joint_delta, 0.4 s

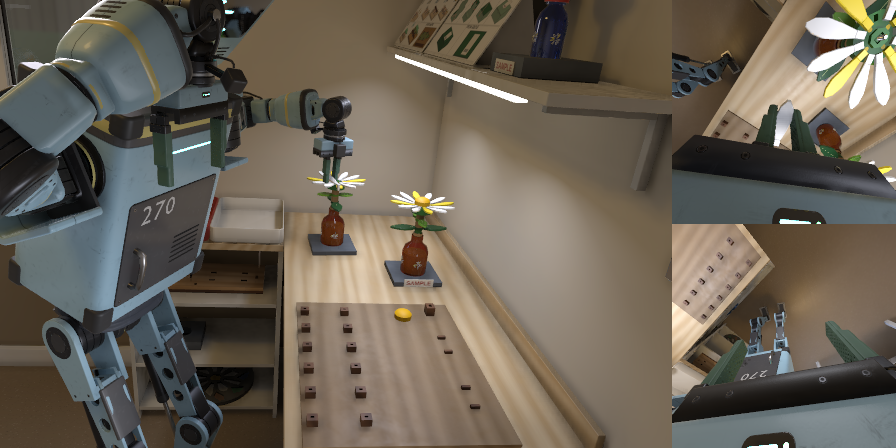R joints 128 46 -65 118 128 -116 85, 302 -206 519, 0 0 -100, 0 -100 0, 110. L joints 111 119 -88 118 91 -100 144, 194 592 289, -2 -1 -100, 58 82 -2, 19. Torso joints 484. Base. Camera 760 -807 733, -33 87 -36, 92 38 7

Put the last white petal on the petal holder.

R495501498501497502498500 L437563537342495520512490 T502 B500500500
